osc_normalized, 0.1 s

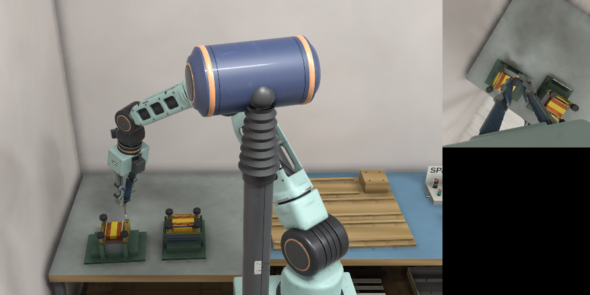R 463 445 155, 16 17 -97, 71 -70 -1, 21. Base. Camera -963 244 1170, 85 -4 -52, -6 -100 -1

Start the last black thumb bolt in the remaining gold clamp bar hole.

[0.002, -0.006, -0.009, -0.004, 0.013, 0.000, 0.83, 0.000, 0.000, 0.000]
